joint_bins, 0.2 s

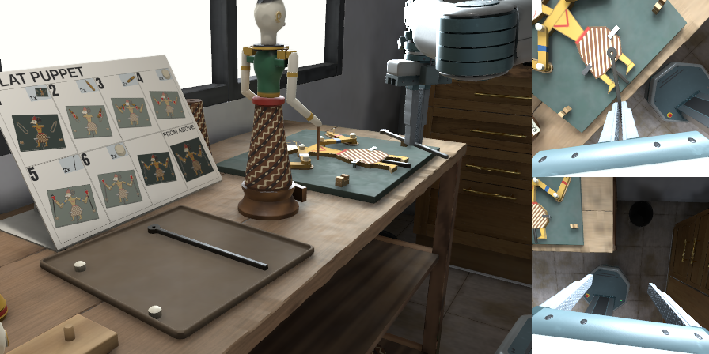R joints 107 33 -79 128 -67 97 -82, 416 -112 286, 0 0 -100, 0 -100 0, 128. L joints 67 69 -67 131 85 -96 28, 442 358 96, 0 0 -100, -52 -85 0, 7. Torso joints 615. Base. Camera -23 1400 365, 61 -73 -31, -76 -64 0

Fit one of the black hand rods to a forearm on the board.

127 128 128 129 127 128 128 255 134 104 123 112 125 122 160 0 130 128 128 128
